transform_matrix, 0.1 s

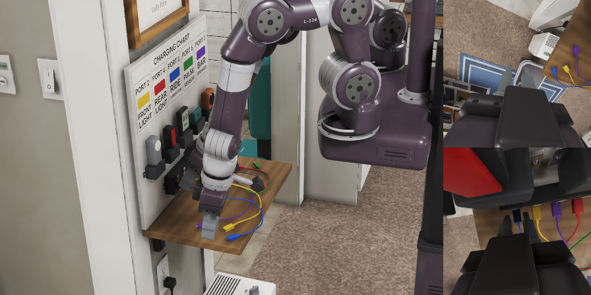R 526 83 76, 51 0 -86, 0 -100 0, 27. L 351 348 129, 17 2 -99, 17 -99 1, 23. Base. Camera -161 1501 983, 34 -82 -46, -93 -36 -4
right matrix: 0.863 -0.001 0.505 0.526 -0.003 -1.000 0.004 0.083 0.505 -0.005 -0.863 0.076; gripper: 0.027
left matrix: 0.971 0.168 0.169 0.351 0.167 -0.986 0.024 0.348 0.170 0.005 -0.985 0.129; gripper: 0.023
base: 0.000 0.000 0.000

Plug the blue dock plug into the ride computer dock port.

right matrix: 0.863 -0.001 0.505 0.516 -0.003 -1.000 0.003 0.081 0.505 -0.004 -0.863 0.089
left matrix: 0.971 0.168 0.169 0.352 0.167 -0.986 0.024 0.349 0.171 0.005 -0.985 0.129
